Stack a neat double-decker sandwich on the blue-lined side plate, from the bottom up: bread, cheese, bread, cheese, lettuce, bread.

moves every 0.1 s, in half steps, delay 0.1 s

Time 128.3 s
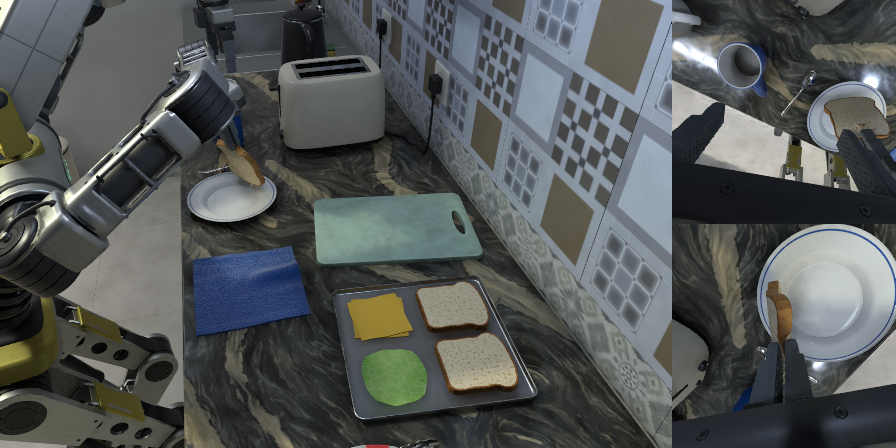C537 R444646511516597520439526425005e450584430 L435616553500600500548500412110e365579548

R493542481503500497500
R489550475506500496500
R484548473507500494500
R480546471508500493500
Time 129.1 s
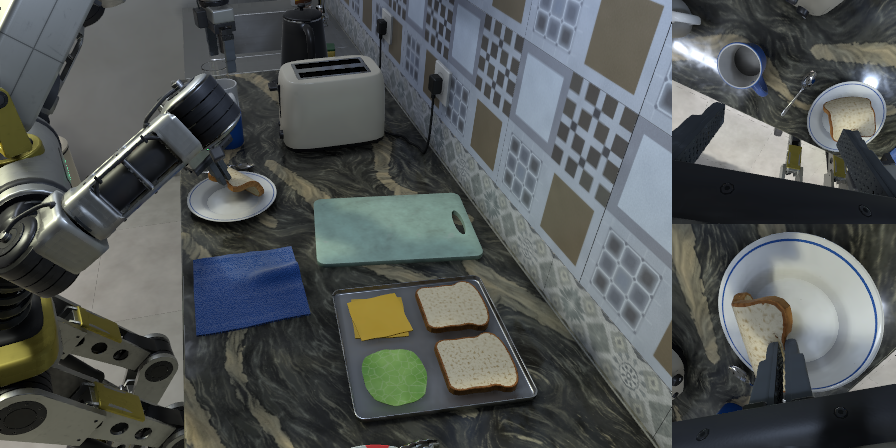C537 R437664502523593528441537428005e453584426 L435616553500600500548500412110e365579548

R482544476500500500500e499508508
R486538483e500512509
R491528487497500501500e500508509
R494514493
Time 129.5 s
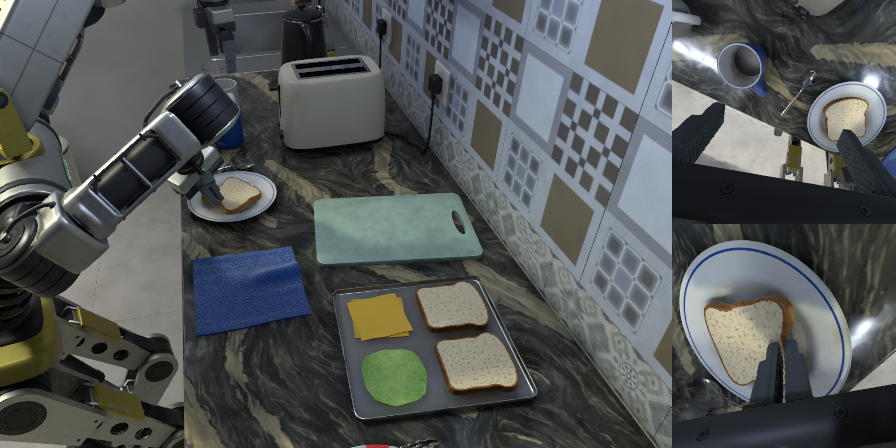C537 R433673497524592530442538428005e452585428 L435616553500600500548500412110e365579548

R496504498499500502512
R498496499
R497490497
hold
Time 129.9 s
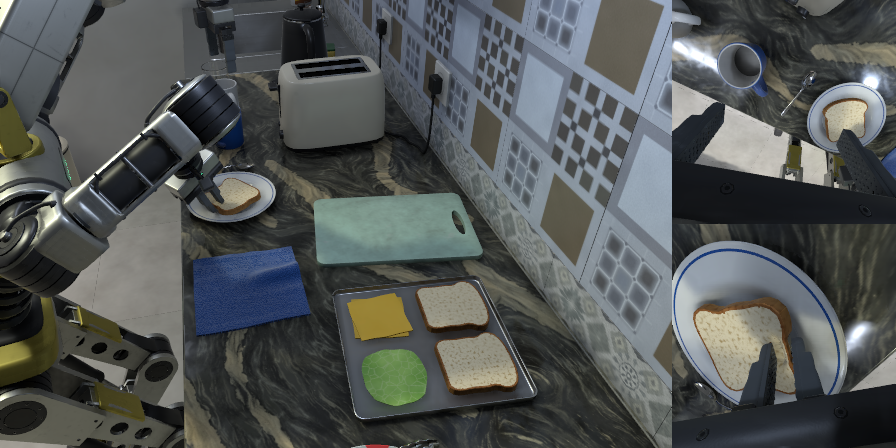C537 R433674496524593529441537428016e453585428 L435616553500600500548500412110e365579548

hold
hold
hold
hold
R497464492499506502500
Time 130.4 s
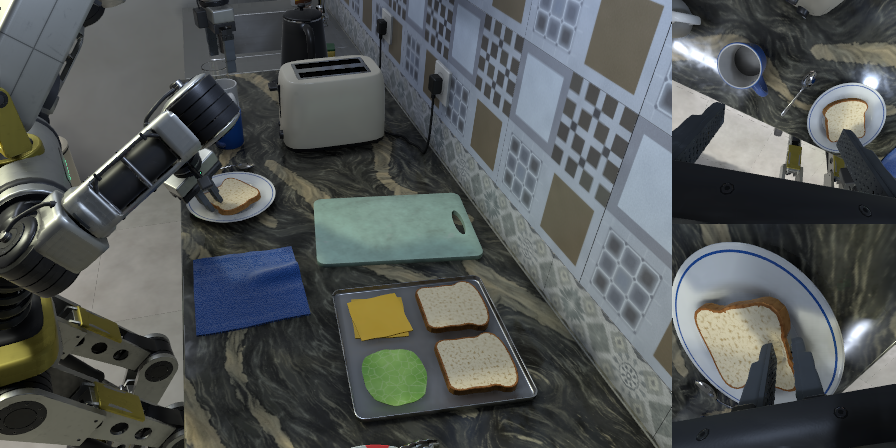C537 R432673495523593529441537428017e452585428 L435616553500600500548500412110e365579548

R497432479498512505508
R520434456495516506500
R549454436495518506500
R569474426495518506500
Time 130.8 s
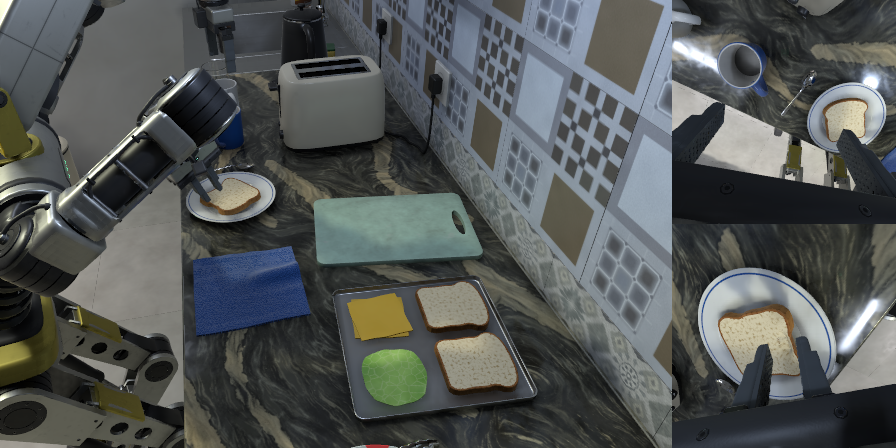C537 R435662489523594525434533433025e453580420 L435616553500600500548500412110e365579548

R575492422495516506500e527502407
R579500422495516506500e523508407
R579498424495516506500e520516408
R579498422495516506500e515520410
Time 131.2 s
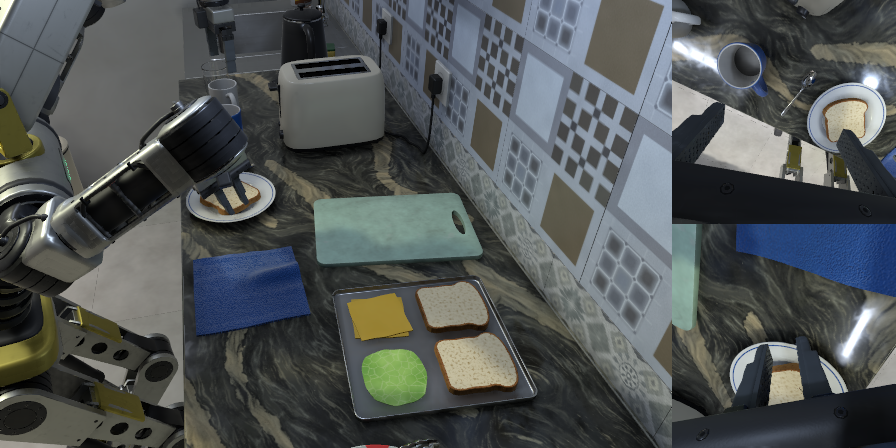C537 R452659472520596519424528441025e459580399 L435616553500600500548500412110e365579548

R579500422495516506500e508522414
R579500424495516506500e503524420
R579498424495516506500e499524425
R579498424495516506500e496524432
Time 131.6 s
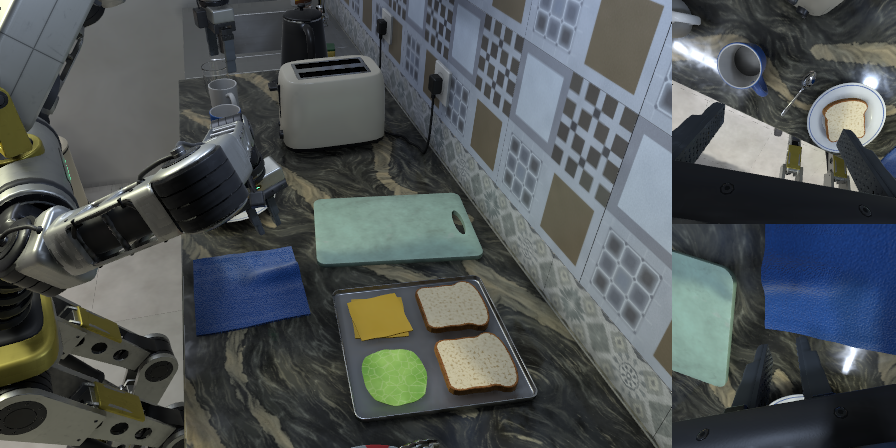C537 R469659454517598514416522450025e462585380 L435616553500600500548500412110e365579548

R579498422495516506500e492524439
R580498425496516505500e495536443
R580500425496516505500e498542451
R579506424495516506500
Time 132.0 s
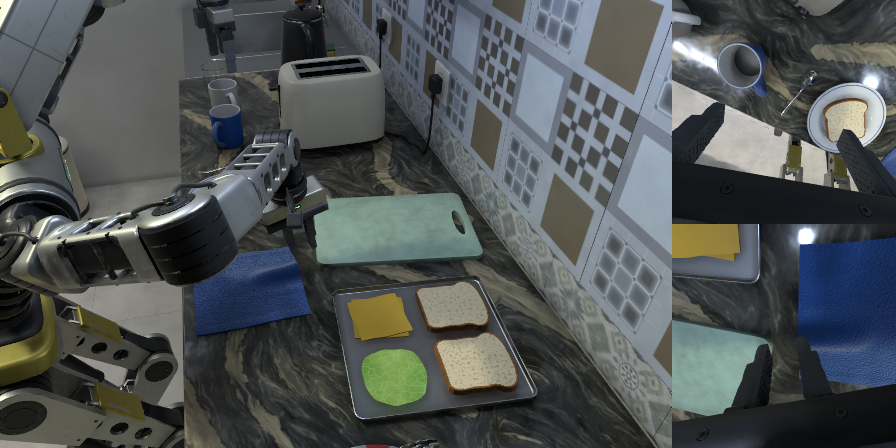C537 R486659437513599509410516460025e460592365 L435616553500600500548500412110e365579548

R576512425495516506500
R566526433494516504500
R557536442494514504500e505534489
R544538456496512505500
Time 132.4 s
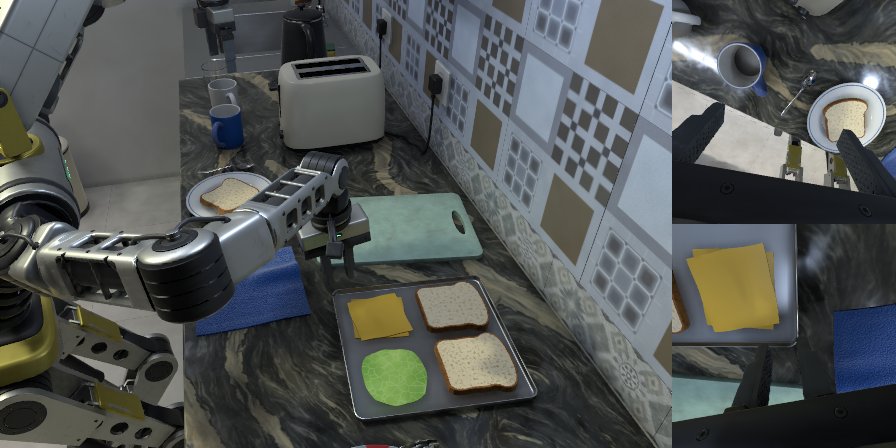C537 R502663422510599504405510471025e460599358 L435616553500600500548500412110e365579548

R529532469498508504500
R516518485
hold
hold
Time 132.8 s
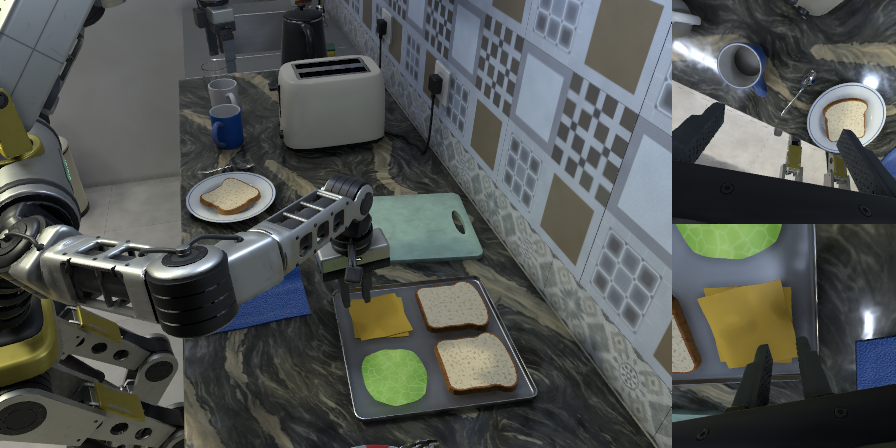C537 R508669416507600502403507475025e461603358 L435616553500600500548500412110e365579548

hold
hold
R501518487
R504536477500498500500
R503538479500498500500
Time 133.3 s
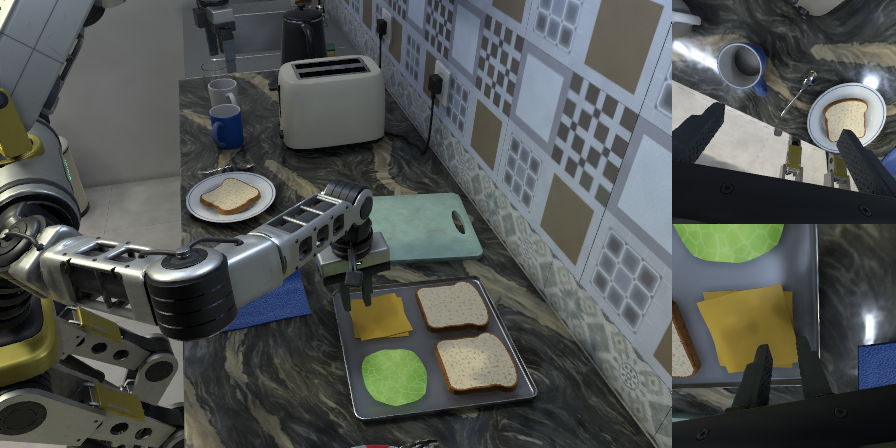C537 R508671414507600502404508475025e461604357 L435616553500600500548500412110e365579548

R501530492
R501518498
R500510500
hold
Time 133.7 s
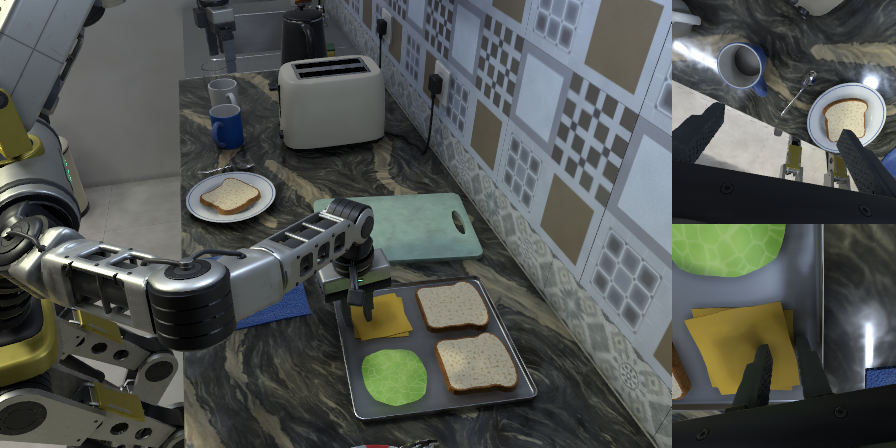C537 R508677413508600502404508474025e461607356 L435616553500600500548500412110e365579548

hold
R504502500500500500482
R506504501
R504504500
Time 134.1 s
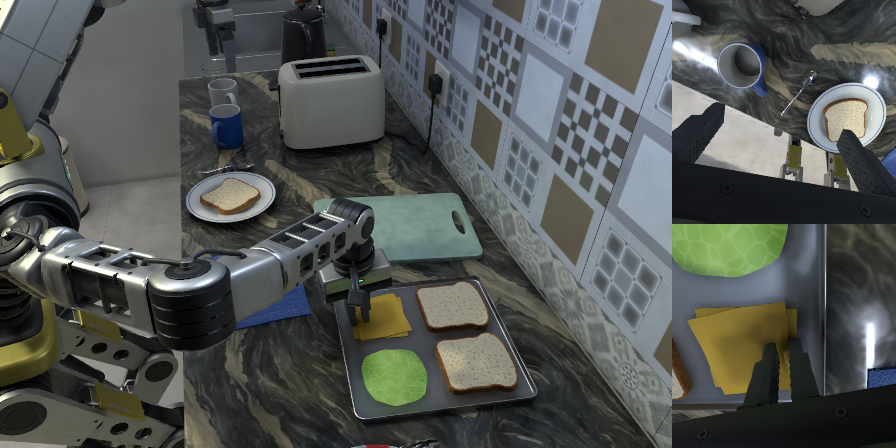C537 R509677413508600502404508474005e461607356 L435616553500600500548500412110e365579548

hold
hold
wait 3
R506474501498500499497
R512440503499500497500
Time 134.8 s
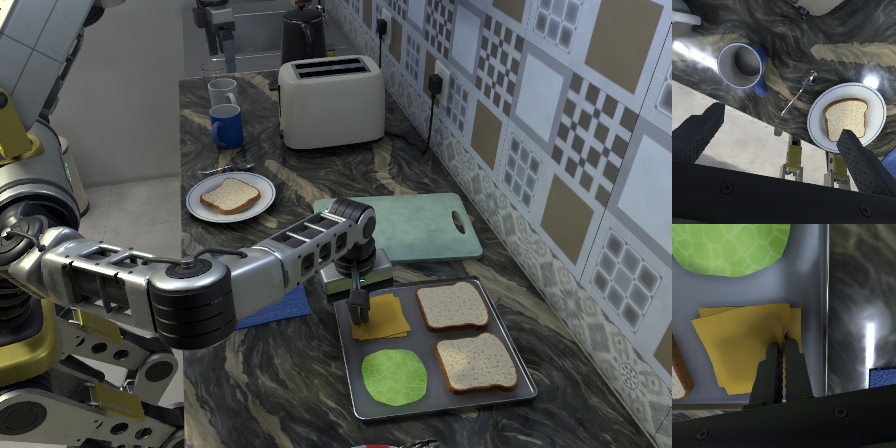C537 R509675413508600502404508474004e461606356 L435616553500600500548500412110e365579548

R513410506503498488500
R510398507506498481504e481468483
R497402525508496477500
R481420546505494478500
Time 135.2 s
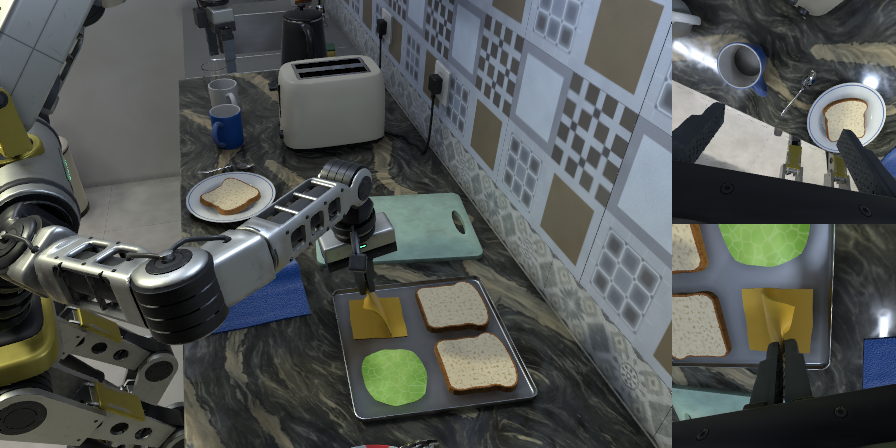C537 R511656414518598505405519473004e459602354 L435616553500600500548500412110e365579548

R460454568505488485500
R444484584503484493500
R437502590503484497500e512476541
R437504590503484497500
